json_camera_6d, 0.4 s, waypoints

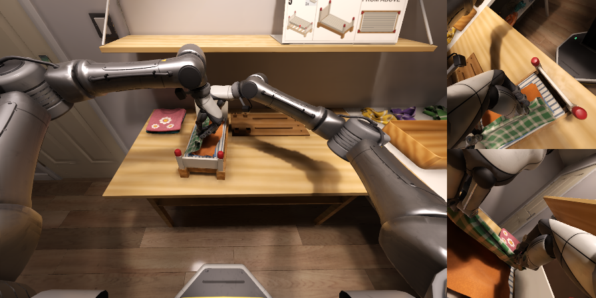R -67 -172 661, -42 40 82, -89 -36 -28, 0, tips 17 40 135, 25 54 136, 7 55 137, -11 51 132. L -79 -57 550, -44 57 69, -89 -36 -28, 0, tips 17 -41 136, 26 -54 136, 7 -54 136, -11 -51 131. Base. Head 0 45. Camera 1279, 0 -70 -71
{"right": {"position": [-0.067, -0.172, 0.661], "rotation": [-0.179, 0.846, -0.503, -0.891, -0.356, -0.282], "gripper": 0.000, "thumb": [0.017, 0.040, 0.135], "index": [0.025, 0.054, 0.136], "middle": [0.007, 0.055, 0.137], "ring": [-0.011, 0.051, 0.132]}, "left": {"position": [-0.079, -0.057, 0.550], "rotation": [-0.084, 0.737, -0.670, -0.892, -0.356, -0.279], "gripper": 0.000, "thumb": [0.017, -0.041, 0.136], "index": [0.026, -0.054, 0.136], "middle": [0.007, -0.054, 0.136], "ring": [-0.011, -0.051, 0.131]}, "base": [0.000, 0.000, 0.000], "head": [0.001, 0.786]}

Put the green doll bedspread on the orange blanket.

{"right": {"position": [-0.049, -0.164, 0.668], "rotation": [-0.170, 0.835, -0.523, -0.890, -0.358, -0.283], "gripper": 0.000, "thumb": [0.019, 0.060, 0.129], "index": [0.023, 0.045, 0.132], "middle": [0.006, 0.047, 0.133], "ring": [-0.011, 0.051, 0.132]}, "left": {"position": [-0.063, -0.049, 0.558], "rotation": [-0.086, 0.741, -0.666, -0.886, -0.363, -0.289], "gripper": 0.000, "thumb": [0.019, -0.061, 0.129], "index": [0.023, -0.043, 0.131], "middle": [0.006, -0.047, 0.133], "ring": [-0.011, -0.052, 0.131]}, "base": [0.000, 0.000, 0.000], "head": [0.002, 0.786]}
